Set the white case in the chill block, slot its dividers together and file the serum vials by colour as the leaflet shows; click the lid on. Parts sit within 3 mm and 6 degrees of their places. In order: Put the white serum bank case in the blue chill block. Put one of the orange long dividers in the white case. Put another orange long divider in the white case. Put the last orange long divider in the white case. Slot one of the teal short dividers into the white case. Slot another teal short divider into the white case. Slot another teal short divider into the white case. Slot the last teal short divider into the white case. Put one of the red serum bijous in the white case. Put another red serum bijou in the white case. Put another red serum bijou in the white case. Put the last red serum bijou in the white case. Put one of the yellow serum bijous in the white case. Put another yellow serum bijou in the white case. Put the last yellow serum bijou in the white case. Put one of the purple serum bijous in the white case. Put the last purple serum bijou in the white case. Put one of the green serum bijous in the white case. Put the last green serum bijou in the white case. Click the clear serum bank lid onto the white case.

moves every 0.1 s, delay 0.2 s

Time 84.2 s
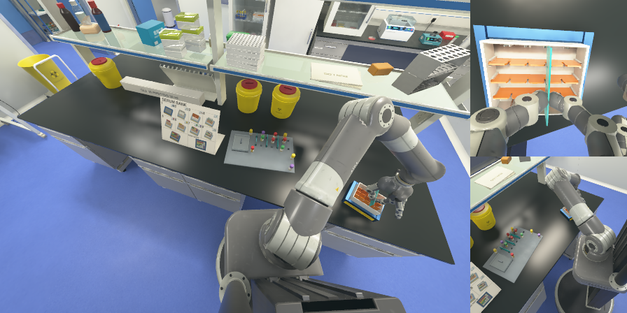C556 R680697316508599492575489435000t500488675i530594676m500508678r470600675e591577335

R499507499t500503499m500495498
Rt500499500m500501500
Rt500498500m500502500
Rt500497500m500503500
Rt500496500
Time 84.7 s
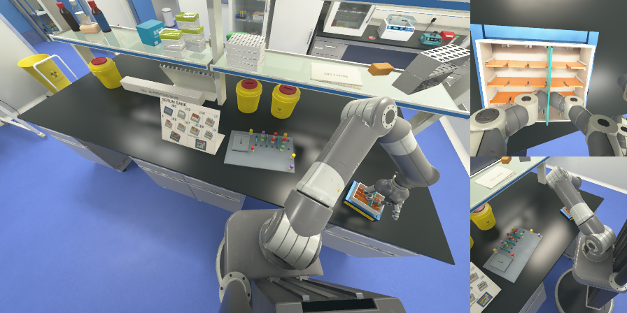C556 R680701316510599495575489434000t500487675i530594676m500509678r470600675e592576334

Ri500502499m500503500r500502499
Rt500499500i500512494m500503500r500510494
Ri500517491m500503500r500517489
Rt500500501i500521488r500517488
Rt500499500i500514491r500514489
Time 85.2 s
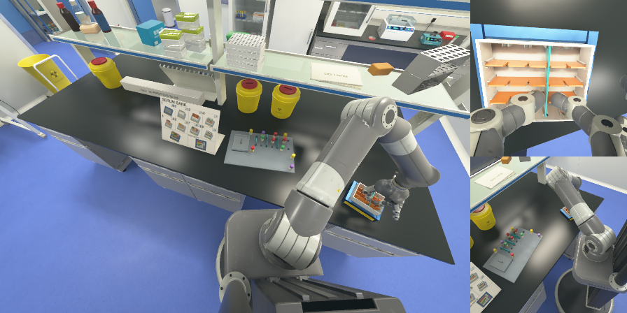C556 R679701316510599495575489434007t500484675i530604671m500514678r470608670e592576334

Ri500512491r500509492
Ri500509493r500506495
Rr500504497
hold
R500498500
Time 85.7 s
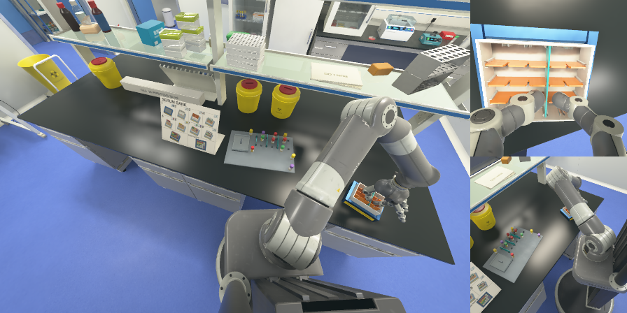C556 R679700316510599495575489434009t500483676i530624658m500515678r470624658e592576334

R500490500
R498483502t500498500m500502500
R487483513500498500500
R475486524500496500500m500502500e473488511
R468492531499495500500e468490514
